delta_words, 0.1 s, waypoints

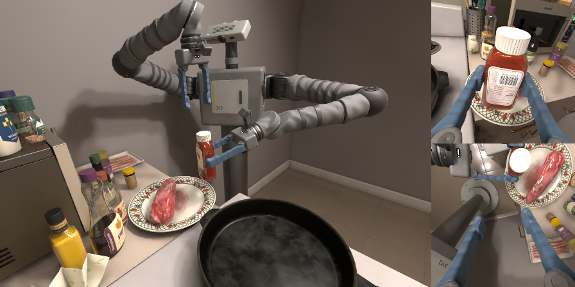R -70 134 696, 0 100 1, -76 1 -64, 68. L -46 289 593, -89 25 -39, -40 0 92, 64. Camera 442, -2 38 92, 100 6 0

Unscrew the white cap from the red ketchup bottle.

R right 8 down 6 near 41 tipnear 1 cw 8 L up 1 tipaway 0 close 9
